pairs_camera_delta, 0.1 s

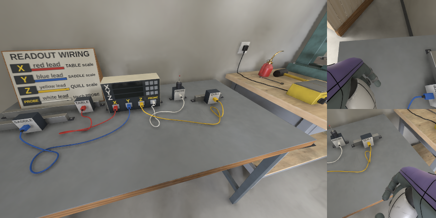R 335 4 217, -59 73 34, 37 -13 92, 15, tips 17 26 107, 17 68 108, 6 44 75, -10 40 66. L -545 58 280, 29 29 91, 73 -68 -1, 47, tips 15 -4 123, 15 -89 124, 6 -43 74, -10 -40 66. Base. Camera 381, 0 -82 -58

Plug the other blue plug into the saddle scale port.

done
